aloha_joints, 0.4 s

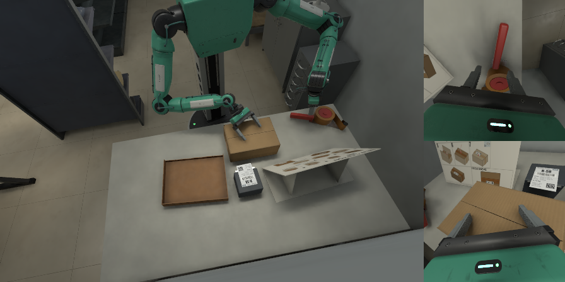R joints 19 22 -61 112 -15 -59 -129, 524 17 119, 78 34 -53, 39 -92 0, 110. L joints 38 62 -58 110 53 -85 102, 504 386 117, 10 14 -98, -84 55 -1, 60. Torso joints 732. Base. Camera 1055 -326 1066, -50 11 -86, 33 94 -7
[0.656, 1.077, -1.011, 1.926, 0.929, -1.476, 1.772, 0.55, 0.326, 0.386, -1.072, 1.960, -0.261, -1.023, -2.249, 1.00, 0.732, 0.000, 0.000, 0.000]

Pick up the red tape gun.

[0.629, 1.037, -1.072, 1.943, 0.695, -1.502, 1.872, 0.55, 0.327, 0.385, -1.073, 1.947, -0.243, -1.026, -2.250, 1.00, 0.731, 0.000, 0.000, 0.000]
